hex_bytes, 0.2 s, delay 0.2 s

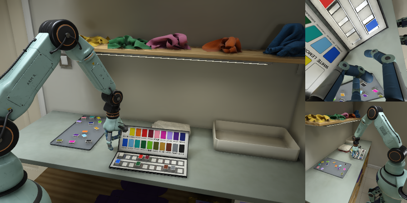R -176 597 956, 0 100 0, -96 0 -29, 45, tips 0 28 102, 27 16 147, -28 16 146. Base. Camera 1476, 1 36 93, 100 -2 0

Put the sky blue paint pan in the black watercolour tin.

6058E87FF7EC80764FAEC800800800800800800800800800800800800
